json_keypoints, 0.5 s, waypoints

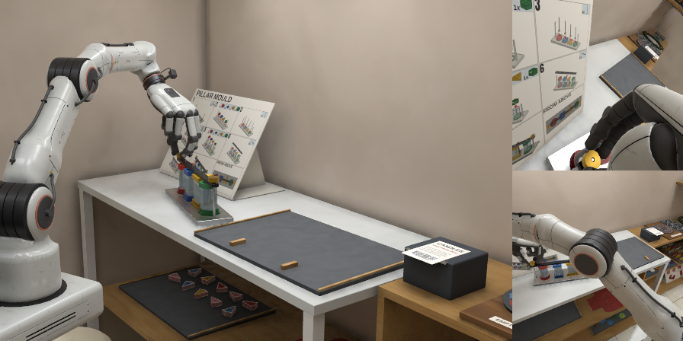R 706 65 930, 0 0 -100, -14 -99 0, 22, tips 20 45 177, 33 88 178, 8 88 178, -15 61 80, -31 59 72. Base. Camera -880 -1125 1350, 84 49 -24, 51 -86 0
{"arm": {"points": [706.1, 64.8, 1049.9, 708.5, 85.6, 929.9, 702.7, 44.1, 929.9], "thumb": [20.1, 44.9, 176.7], "index": [33.2, 88.0, 177.7], "middle": [7.7, 88.0, 177.9], "ring": [-14.7, 61.1, 79.8], "little": [-31.2, 59.0, 72.4]}, "base": [0.0, 0.0, 0.000]}

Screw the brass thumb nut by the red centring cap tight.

{"arm": {"points": [704.4, 64.7, 1060.4, 690.5, 87.6, 940.5, 717.4, 41.5, 940.4], "thumb": [21.1, 38.9, 176.7], "index": [33.2, 94.0, 177.7], "middle": [8.7, 93.4, 177.9], "ring": [-14.6, 59.3, 86.0], "little": [-30.6, 57.2, 77.9]}, "base": [0.0, -0.6, 0.000]}
